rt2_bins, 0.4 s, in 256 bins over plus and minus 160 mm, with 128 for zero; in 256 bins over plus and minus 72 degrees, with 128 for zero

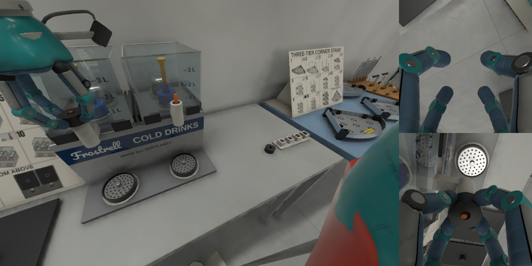R 426 -2 987, 3 -1 -100, -68 73 -3, 28, tips 0 -21 123, 21 0 123, 0 21 123, -21 0 122. L 272 428 943, 1 0 -100, 0 -100 0, 45, tips 0 30 123, 29 0 123, 0 -29 123, -29 0 123. Base. Head -38 40. Camera 143 -52 1107, 60 -47 -64, -62 -79 0

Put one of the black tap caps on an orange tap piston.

0 128 128 122 128 127 129 228 128 128 128 128 128 128 128 128 128 128 128 128 128 128 128 128 128 128 162 128 128 128 128 128 128 128 128 128 128 128 128 128 128 128 128 128
